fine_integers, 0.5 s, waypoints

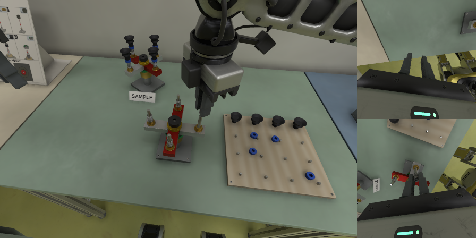R 359 -14 985, -1 -1 -100, -87 -50 1, 12. L 330 350 1051, 0 0 -100, -38 -93 0, 25. Base. Camera 115 9 1243, 62 7 -78, 12 -99 0
35930,-1412,98515,27136,-15653,-16,1235,32970,34973,105130,-30811,6037,6,2463,0,0,0

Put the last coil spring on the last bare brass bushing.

36115,-1222,97806,27181,-15682,-5,40,32976,34941,105158,-30817,6045,-4,2463,-7,-3,-1
